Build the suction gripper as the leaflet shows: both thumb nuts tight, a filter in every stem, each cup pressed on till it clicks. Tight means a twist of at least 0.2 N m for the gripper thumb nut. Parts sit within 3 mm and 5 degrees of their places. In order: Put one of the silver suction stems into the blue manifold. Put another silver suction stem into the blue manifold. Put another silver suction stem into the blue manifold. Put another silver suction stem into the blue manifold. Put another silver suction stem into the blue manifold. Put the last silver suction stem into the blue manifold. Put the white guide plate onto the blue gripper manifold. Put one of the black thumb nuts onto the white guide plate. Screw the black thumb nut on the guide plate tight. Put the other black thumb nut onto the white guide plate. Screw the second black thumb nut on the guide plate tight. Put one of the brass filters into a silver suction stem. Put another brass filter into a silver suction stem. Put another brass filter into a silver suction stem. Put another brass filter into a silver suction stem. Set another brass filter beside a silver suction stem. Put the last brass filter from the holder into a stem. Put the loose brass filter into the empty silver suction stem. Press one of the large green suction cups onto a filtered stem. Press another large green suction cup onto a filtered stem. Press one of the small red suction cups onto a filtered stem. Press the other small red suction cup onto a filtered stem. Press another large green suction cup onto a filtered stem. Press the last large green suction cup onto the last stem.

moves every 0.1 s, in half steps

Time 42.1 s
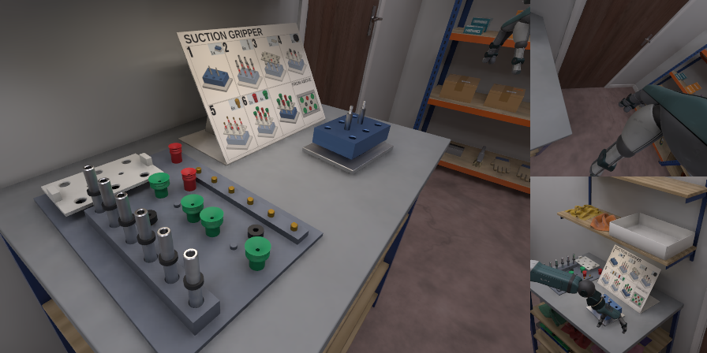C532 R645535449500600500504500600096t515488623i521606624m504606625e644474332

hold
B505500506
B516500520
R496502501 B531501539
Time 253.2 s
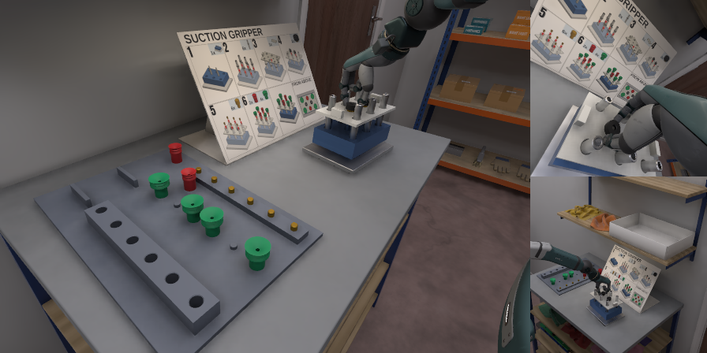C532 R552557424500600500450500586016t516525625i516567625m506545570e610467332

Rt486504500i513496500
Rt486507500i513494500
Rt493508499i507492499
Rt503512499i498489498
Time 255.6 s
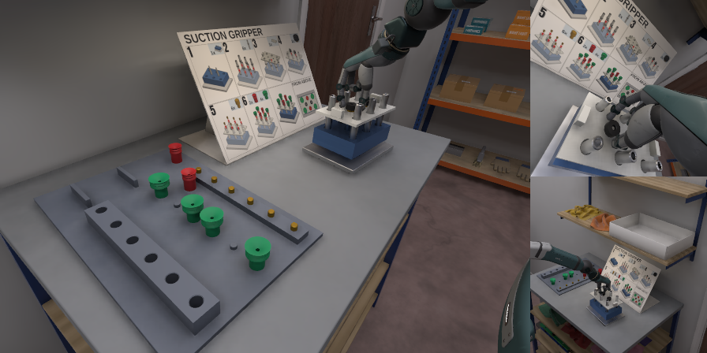C532 R552557424500600500450500586006t501532625i530560625m506545570e610467332

Rt513516497i492484495
Rt514510499i493487496
Rt514510498
Rt514511497i493487494
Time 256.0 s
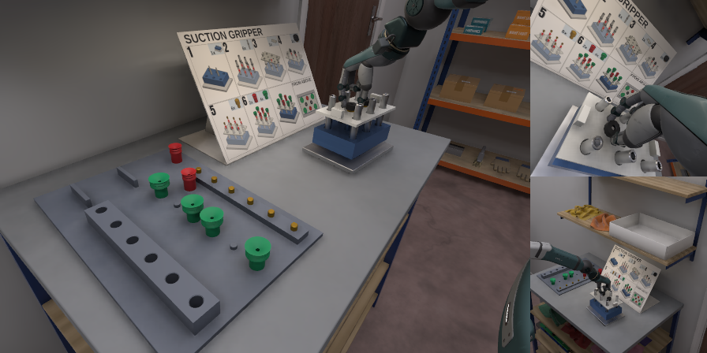C532 R552556424500600500450500586004t505533625i528559625m506545570e610467332

Rt513513496i493487494
Rt513514496i493487494
Rt513516495i494486494
Rt512517494i495485494
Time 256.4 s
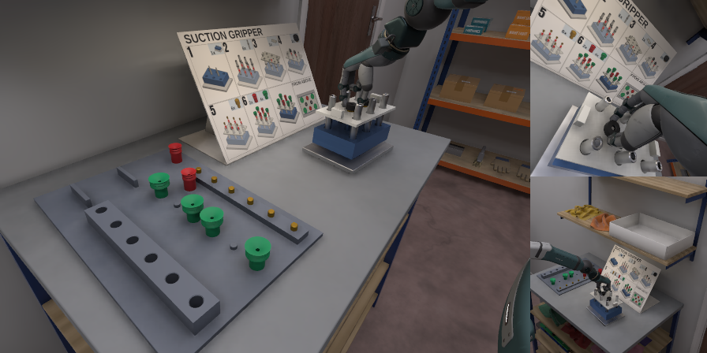C532 R552557424500600500450500586009t510529625i521562626m506545570e610467332

hold
Rt509518494
Rt502500499i498501499
Rt501496500i499504500
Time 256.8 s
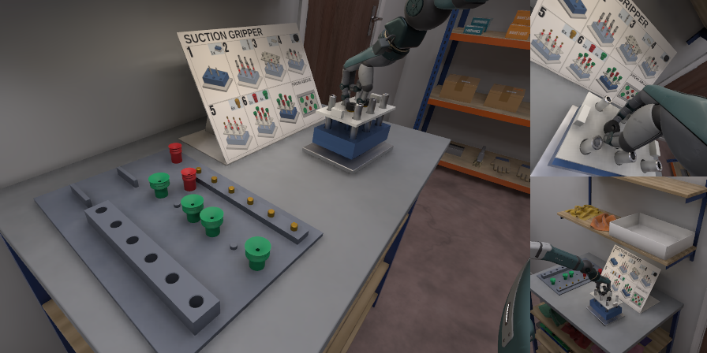C532 R552557424500600500450500586011t516528625i516563625m506545570e610467332

Ri499505500
R500500500t496498500i504503500
Rt490501500i510500500
Rt486504500i514496500
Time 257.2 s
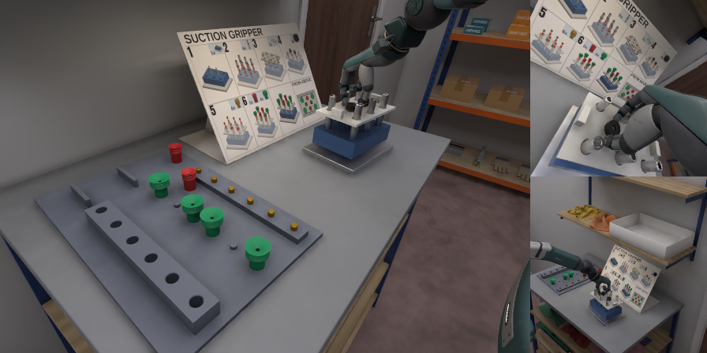C532 R552557424500600500450500586016t512525625i520567625m506545570e610467332

Rt487507500i512494500
Rt495509499i505492499
Rt505513498i497487497
Rt511516497i492484495
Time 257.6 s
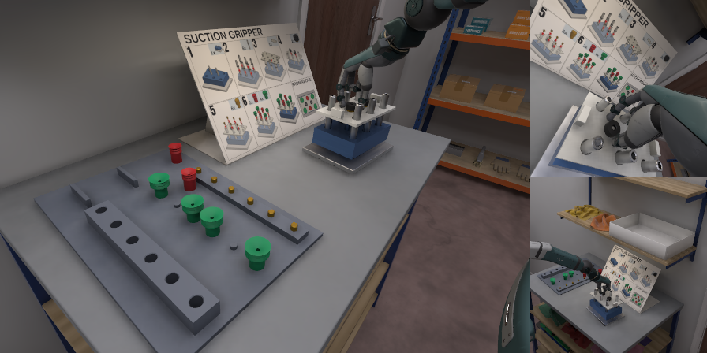C532 R552557424500600500450500586003t502534624i530558624m506545570e610467332

Rt514511499
hold
Rt514511498i494488495
Rt513512497i493488495
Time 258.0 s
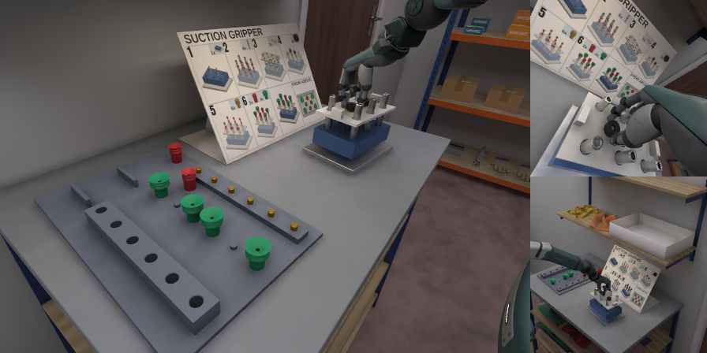C532 R552557424500600500450500586004t505533625i528558625m506545570e610467332

Rt514513495i493487494
Ri493486494
Rt513516494
Ri496485494
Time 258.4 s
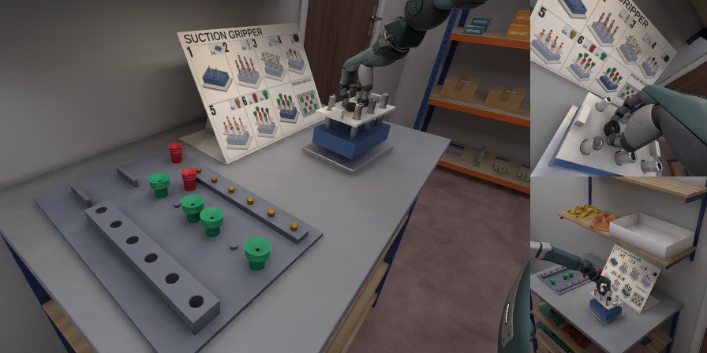C532 R552557424500600500450500586010t511529625i520562625m506545570e610467332

Rt510518494
Rt504500500i497501500
Rt502498500i498503500
Rt501496500i499505500
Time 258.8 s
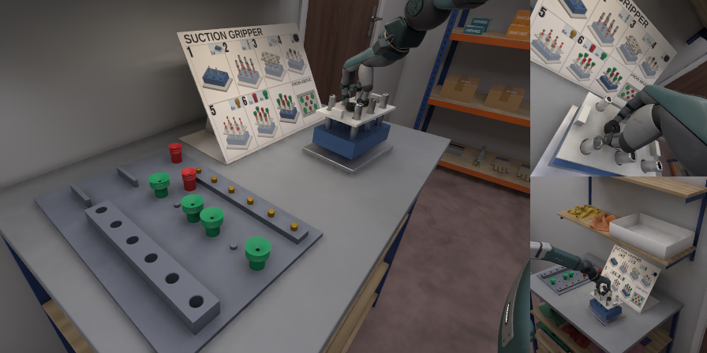C532 R552557424500600500450500586013t516527625i515564625m506545570e610467332

Rt498497499i502504499
Rt493499500i508501500
Rt487503500i513497500
Rt486507500i514494500
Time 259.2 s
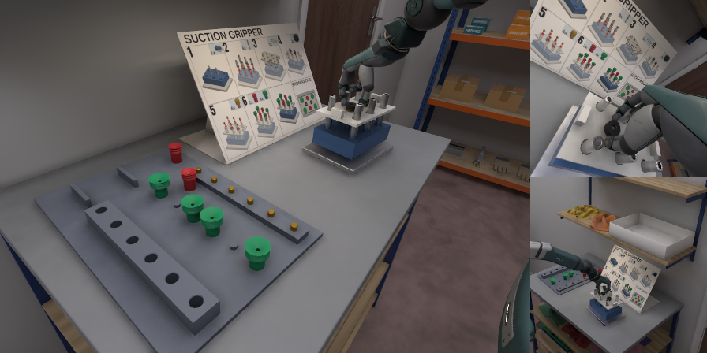C532 R552557424500600500450500586016t509525625i523567625m506545570e610467332

Rt491508500i508493500
Rt501511499i500490498
Rt509515498i493485496
Rt512516497i492484495
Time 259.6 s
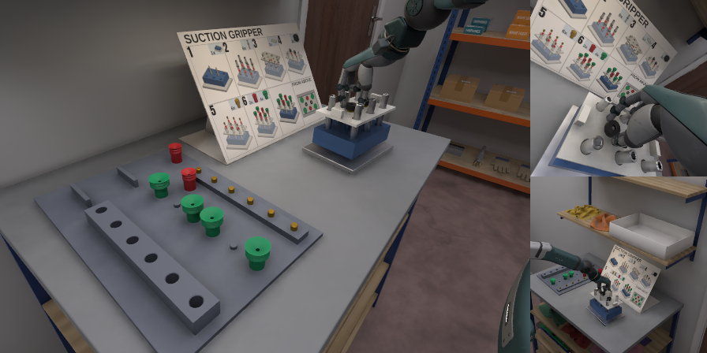C532 R552557424500600500450500586003t503534624i529558624m506545570e610467332

Rt513510498i493488496
Rt513510498
Rt513511498
Rt513513496i494487494
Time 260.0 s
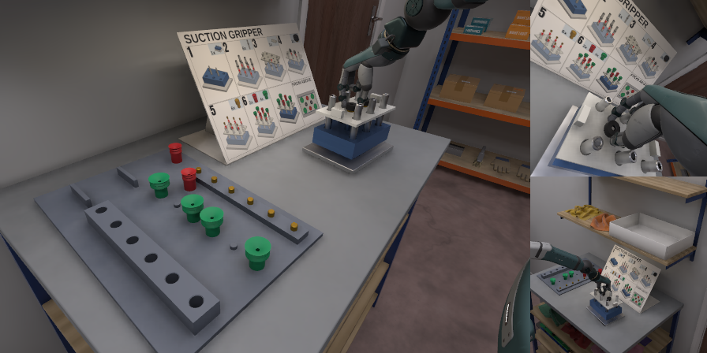C532 R552557424500600500450500586005t505532625i527559625m506545570e610467332

Rt513514496i494487494
Rt514515495i494487494
Ri495486494
hold
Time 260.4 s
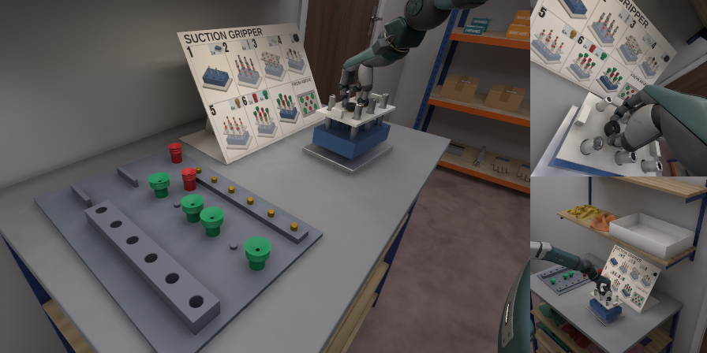C532 R552557424500600500450500586009t510529625i521562625m506545570e610467332

Rt511518494
Rt502499499i498502499
Rt501496499i500505499
Rt499496500
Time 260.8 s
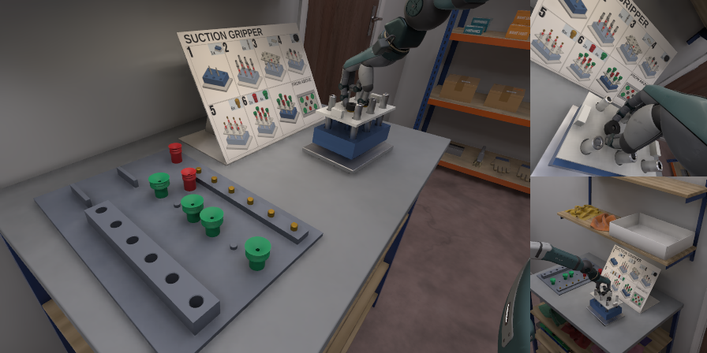C532 R552557424500600500450500586013t513527624i518564625m506545570e610467332

Rt496499500i505502500
Rt491502500i509498501
Rt488506500i511495501
Rt491507500i508493500
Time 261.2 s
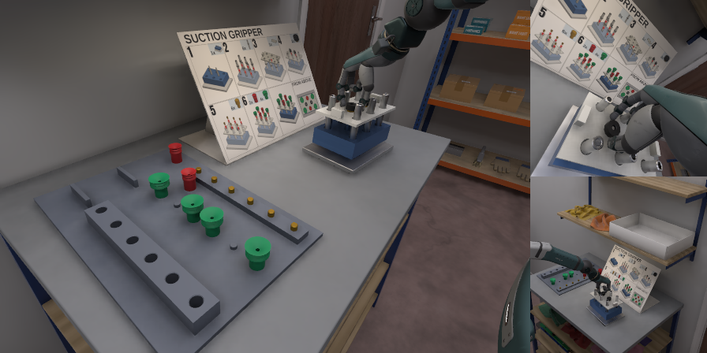C532 R552557424500600500450500586014t505527624i527565625m506545570e610467332

Rt498509500i502491499
Rt507513499i495487497
Rt512516497i492484495
Rt514511498i493488495
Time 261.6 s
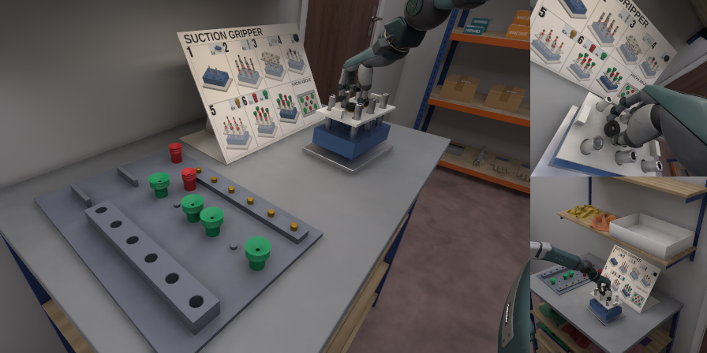C532 R552557424500600500450500586002t503534625i529558625m506545570e610467332

Ri494488495
hold
Rt512511498i495488495
hold
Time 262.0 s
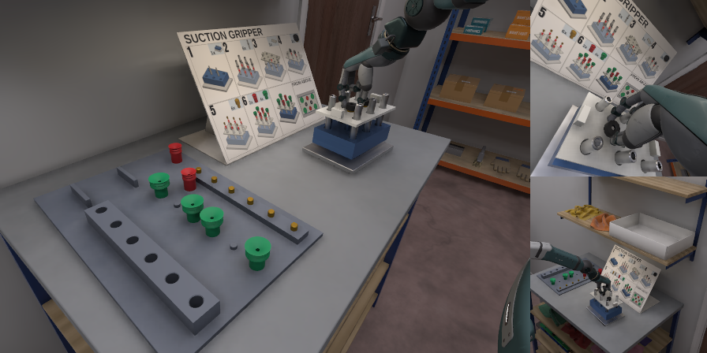C532 R552557424500600500450500586004t505533625i527558625m506545570e610467332

hold
Rt512512497i495488495
hold
Ri495487495
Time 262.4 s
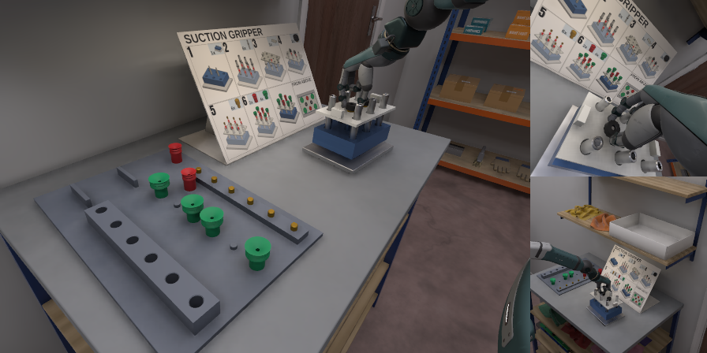C532 R552557424500600500450500586006t506532625i526559625m506545570e610467332

Rt508515496
Rt503508498i498493497
Rt498500499i502502499
Rt497497500i503504500
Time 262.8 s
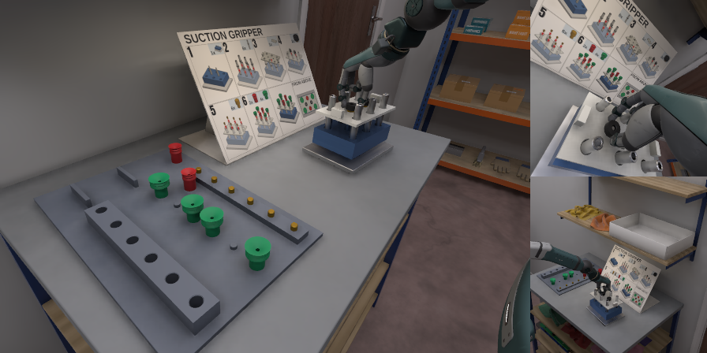C532 R552557424500600500450500586007t505531624i526560625m506545570e610467332

Rt500495500i499505500
Rt506494500i494505500
Rt511495500i490505500
Rt511497500i489503500
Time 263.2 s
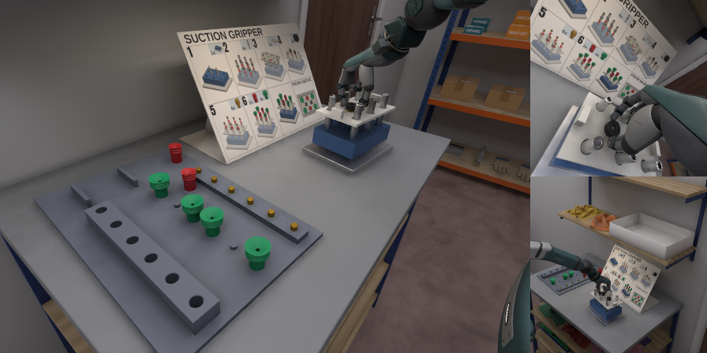C532 R552557424500600500450500586015t509526624i522566625m506545570e610467332

Rt499501500i500500501m500500501
Rt501500500i497501500m500499504
Rt501500500i498501500
Rt504506500i496497500m500499503
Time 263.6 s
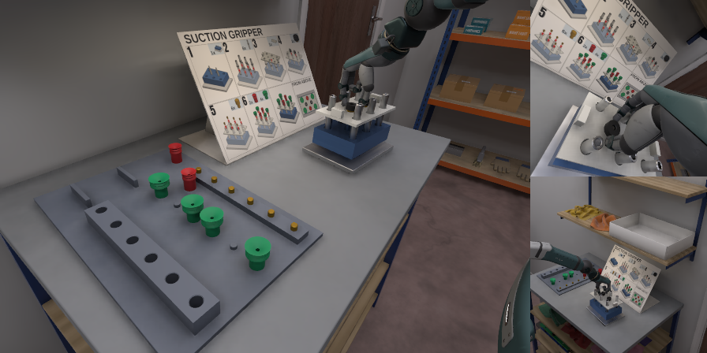C532 R552557424500600500450500586016t512525624i518568625m506544572e610467332

Rt502505500
Rt501500500i500495500
Ri500494500
Rt501505499i500496499
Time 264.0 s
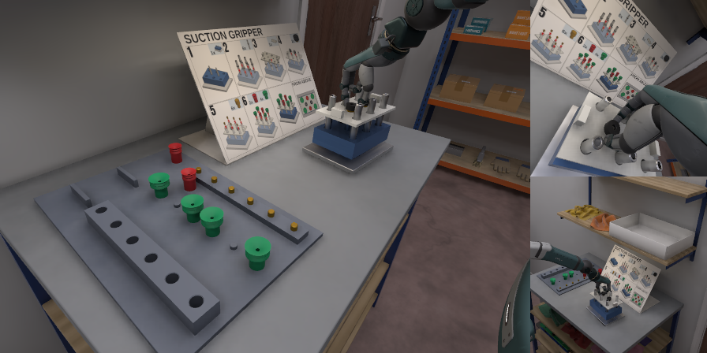C532 R552557424500600500450500586014t514526625i515565626m506544574e610467332

Rt501512497i501491497m500500498
Rt502518495i502487495m500500497
Rt502518495i503485495
Rm500500497
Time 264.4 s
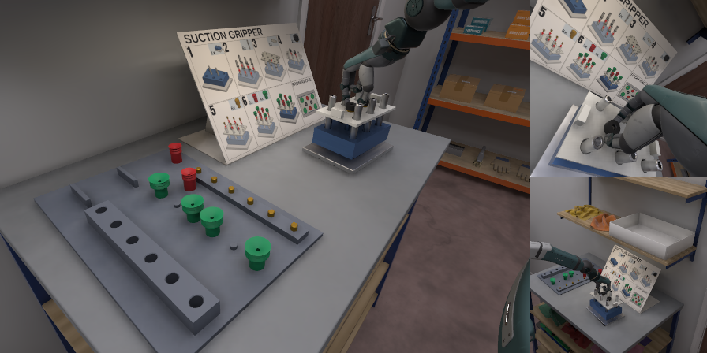C532 R553557424500600500450500586011t515528624i516563625m507544571e610467332

Rm500500497
Rm500500497
Rm500500497
hold
Rm500500497
hold
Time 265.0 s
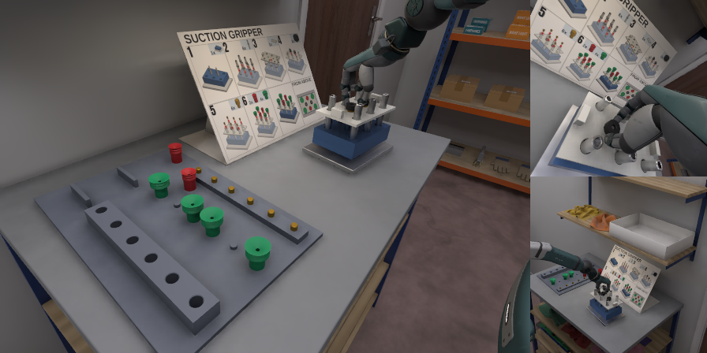C532 R553557424500600500450500586011t514528624i516563625m507544566e610467332

Rm500500497
hold
hold
Rm500501499
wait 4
Rt501510497i501490497m500500501
Rt500497500i500503500m500500502
Rt499495500i502505500m500500503
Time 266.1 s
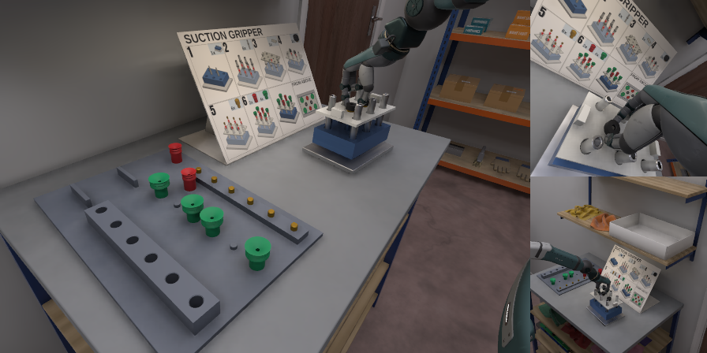C532 R552557424500600500450500586013t514527624i516564625m507545564e610467332

Rt494497500i507503500m500500503
Rt488502500i512498500
Rt485507500i513493500m500500502
Rt489509500i509492500
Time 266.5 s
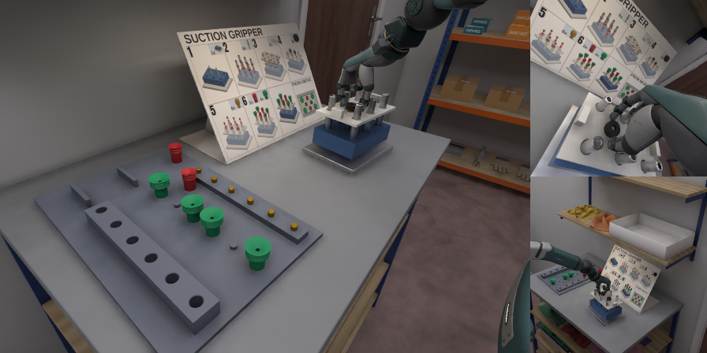C532 R552557424500600500450500586014t503526624i528564625m507545567e610467332

Rt498510500i502491499m500500502
Rt508514499i495487497
Rt513515498i491484495
Rt514509499i492488496
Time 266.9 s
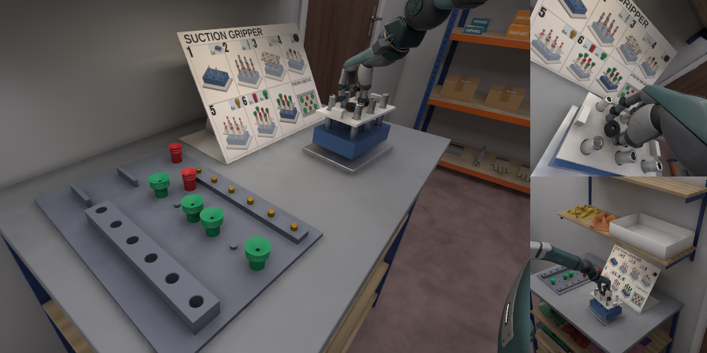C532 R552557424500600500450500586001t501535624i530557625m507545569e610467332

Rt514509499
Rt514509498i493488494m500500501
Rt514511497i493487494
Rt515512496
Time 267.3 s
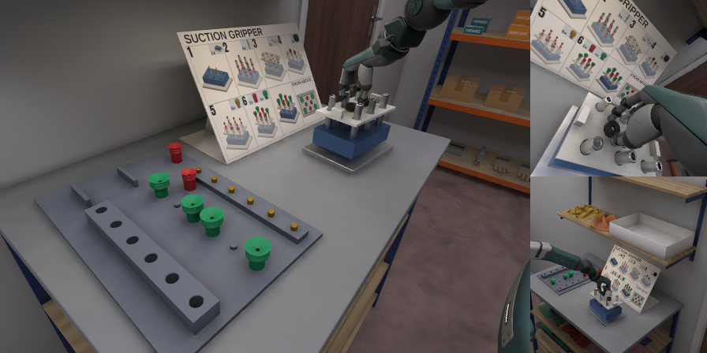C532 R552557424500600500450500586005t504532624i526560626m507545569e610467332

Rt515513495i494486494
Rt514515495i494485494
Rt513516495
hold
